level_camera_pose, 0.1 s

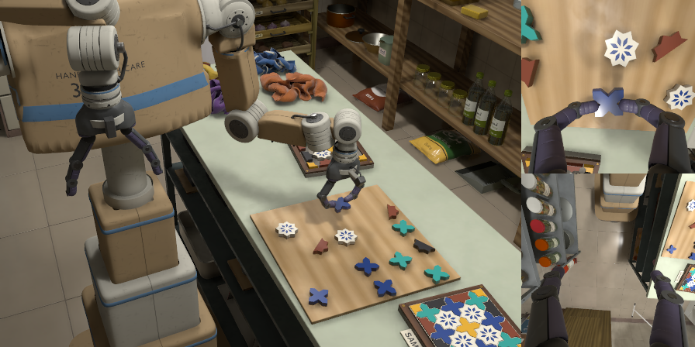R -247 604 843, 0 100 0, 91 0 41, 126, tips 0 -74 146, 0 74 147. L 205 979 1245, 0 100 -1, -89 -1 -46, 26, tips 0 23 131, 0 -21 130. Base. Camera 1843, 0 58 82, 100 0 0
R438651461500600500591500541126t500500500i500500500 L551745561500600499411499454026t500500500i500500500 B500500500

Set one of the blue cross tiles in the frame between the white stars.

L557745572501600500416500446012t500494497i500509496
